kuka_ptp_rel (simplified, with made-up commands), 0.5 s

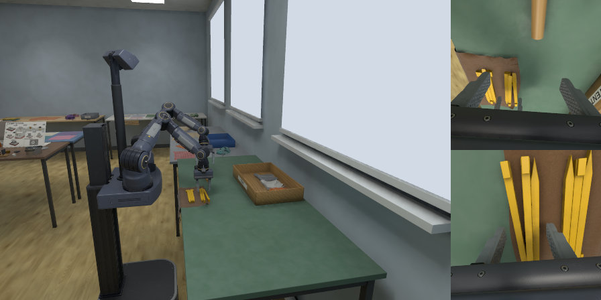R joints -66 81 -67 106 -112 -55 61, 426 -51 48, 0 0 -100, -100 -1 0, 57. L joints 40 43 50 102 -37 53 -64, 464 170 141, 0 -39 -92, 100 1 -1, 100. Torso joints 596. Base. Camera 260 -1587 688, 19 95 -25, 98 -19 0

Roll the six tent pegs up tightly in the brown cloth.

R: PTP_REL {A1 0.40, A2 0.41, A3 0.58, A4 -0.06, A5 0.55, A6 0.57, A7 -0.33}
